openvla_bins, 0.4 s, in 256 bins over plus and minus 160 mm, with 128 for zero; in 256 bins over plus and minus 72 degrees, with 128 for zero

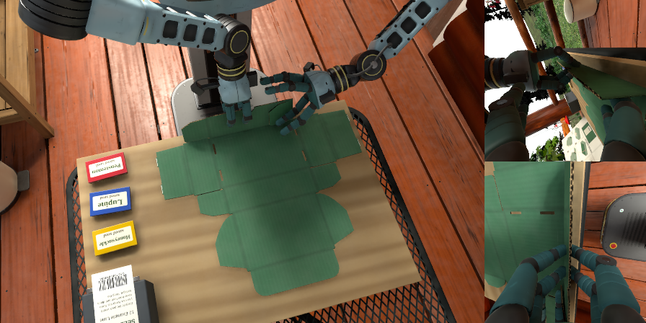R -12 -99 884, 7 65 75, -25 -72 65, 0, tips 19 -3 130, 19 9 130, -19 8 130, -19 -4 130. L 77 -124 844, -91 40 7, 32 60 73, 112, tips 18 67 131, 19 -66 131, -19 -66 131, -19 65 131. Base. Camera 1560, 0 -40 -92

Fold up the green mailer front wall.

128 128 128 128 128 128 0 128 128 128 128 128 128 128 128 128 128 128 128 164 135 116 128 128 128 255 128 128 128 128 128 128 128 128 128 128 128 128 128 128 128
